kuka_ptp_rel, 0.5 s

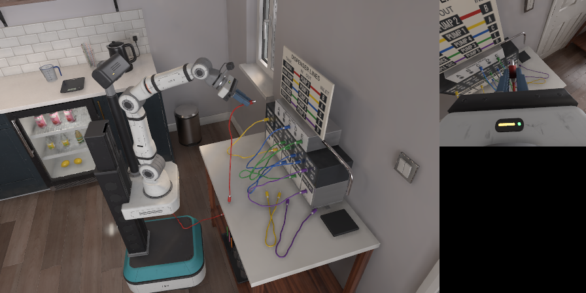R joints 19 -7 77 0 57 1, 535 -162 1343, 75 -26 -61, -33 -94 -1, 14. Torso joints 347. Base. Camera 333 -1244 1997, 6 78 -63, 99 -12 -6

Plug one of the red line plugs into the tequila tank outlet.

PTP_REL {A1 -7.72, A2 -4.24, A3 15.07, A4 6.14, A5 -7.73, A6 -8.34}
GRIP(0.2)
